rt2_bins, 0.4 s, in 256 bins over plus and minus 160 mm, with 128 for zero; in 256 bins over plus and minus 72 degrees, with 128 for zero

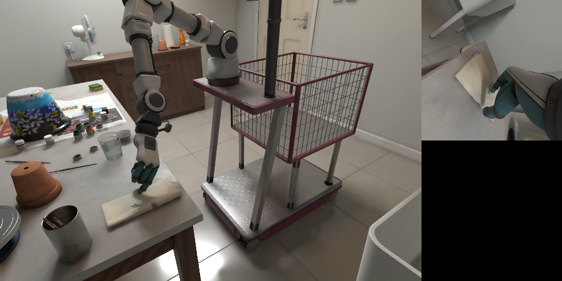R 844 330 775, 59 -1 -81, -1 100 -1, 25, tips 15 19 125, 15 74 126, 6 44 74, -10 40 66. Camera 905 897 1200, -41 -77 -50, -86 50 -6

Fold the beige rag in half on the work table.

0 116 135 170 118 127 128 189 128 128 128 128 128 128 128 128 128 128 128 128
